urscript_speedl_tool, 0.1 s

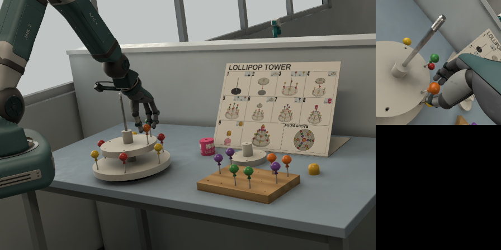R -189 442 1706, 1 100 -6, 51 5 86, 35, tips 15 22 124, 22 71 125, 4 72 126. Base. Camera 598, -3 26 97, 99 13 0

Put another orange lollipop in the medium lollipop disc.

speedl(in_tool([-0.019, -0.003, -0.083, 0.00, 0.00, 0.04]), a=5)
rq_move(163)
set_thumb([0.000, 0.000, 0.000])
set_index([0.000, 0.000, 0.000])
set_middle([0.000, 0.000, 0.000])
set_base([0.000, 0.000, 0.00])
